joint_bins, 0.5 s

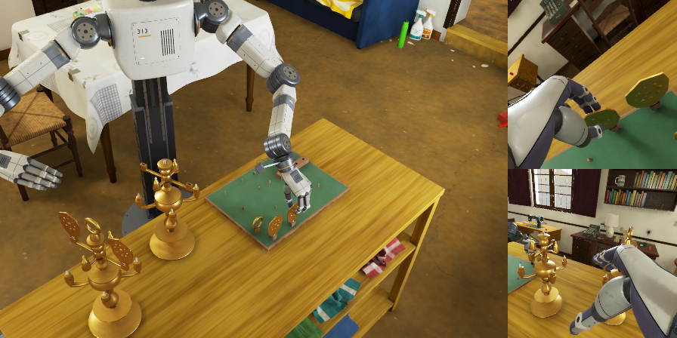R joints 32 63 -13 69 129 -76 -40, 550 -425 1178, 2 69 -72, 79 44 44, 96, tips 15 -12 123, 21 106 124, 4 106 125, -13 107 122, -28 104 102. L joints 49 37 -61 73 24 -60 64, 683 301 924, 5 2 -100, -93 -37 -5, 21, tips 15 -29 125, 24 -64 125, 6 -65 125, -10 -40 66, -21 -39 59. Torso joints 843. Base. Camera 1721 -324 2156, -68 31 -66, 38 93 4

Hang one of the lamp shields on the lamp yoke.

128 128 128 128 128 128 128 255 128 128 128 128 128 128 128 128 128 128 128 128 128 128 128 128 128 128 128 128 128 128 6 128 119 129 128 137 128 128 135 128 128 128 128 128 128 128 128 128 128 128
